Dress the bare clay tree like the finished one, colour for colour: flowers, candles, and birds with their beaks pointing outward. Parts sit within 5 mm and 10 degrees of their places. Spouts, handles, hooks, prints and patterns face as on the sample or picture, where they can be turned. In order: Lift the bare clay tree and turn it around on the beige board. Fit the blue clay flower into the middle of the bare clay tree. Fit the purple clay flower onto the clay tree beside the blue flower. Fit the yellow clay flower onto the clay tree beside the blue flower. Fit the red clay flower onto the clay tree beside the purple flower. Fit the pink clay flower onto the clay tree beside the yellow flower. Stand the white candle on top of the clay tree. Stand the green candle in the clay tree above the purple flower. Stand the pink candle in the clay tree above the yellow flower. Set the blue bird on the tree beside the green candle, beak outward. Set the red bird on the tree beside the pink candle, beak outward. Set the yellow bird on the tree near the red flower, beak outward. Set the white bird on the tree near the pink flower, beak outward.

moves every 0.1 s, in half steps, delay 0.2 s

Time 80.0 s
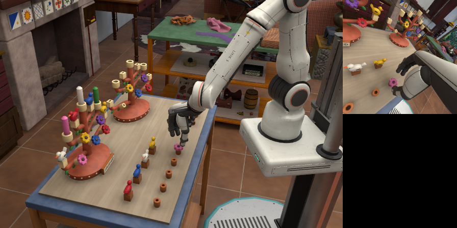C532 R512697530500600501462499593051t522530676i534602678m509603678r486557594l470556585e593554522

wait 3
R502512500
R502526498
R503538496
R503540496t500502500i500497500m500498500
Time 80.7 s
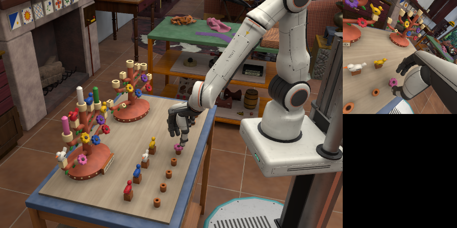C532 R512698530500600500462500593051t522530676i534602678m509603678r486557594l470556585e592554522

R502532500t500505500i500495500m500495500
R502522502t500507500i500493500m500493500
R502512500t500511500i500490500m500489500
R500506500t500510500i500494500m500490500
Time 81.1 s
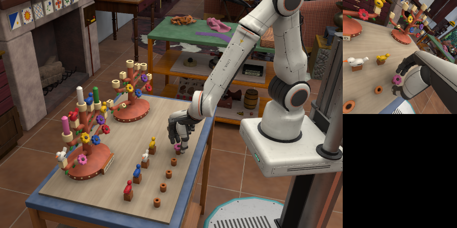C532 R513706529500600501462500593046t522532676i534599678m509600678r486557594l470556585e585556520

Rt500503500i500498500m500501500
Rt500506498i499495498m500497498r500500498l500500499
Rt501516495i499491497m500492496r500500496l500500496
Rt502519494i498489497m499489496r500500496
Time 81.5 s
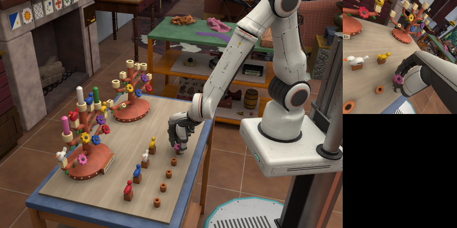C532 R513708529500600501462499593033t521539677i534593679m509594679r486557594l470556585e583557519

R502496500t502515496i499491498m499492497r500500496l501501496
R502476500r500500496l501501496
R502452502498502500500r500500496
R497428508497510506500t502516496m500491497r499501496l500501497
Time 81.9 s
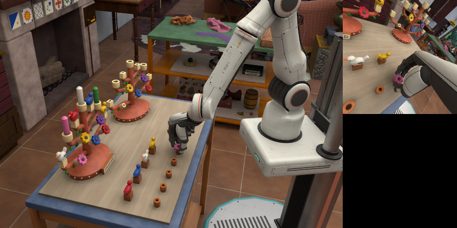C532 R513708529500600501462500593030t521541676i534592678m508593677r486557589l470556580e583557519

R492414515496518512500t502518495i498490497m500490497r499501496l500501497
R484418524493532521500t502521494i498488496m500489496r500501496l500501497
R476432535490544529500t502522493r500501497l500501497
R471448544489548531500r500502497
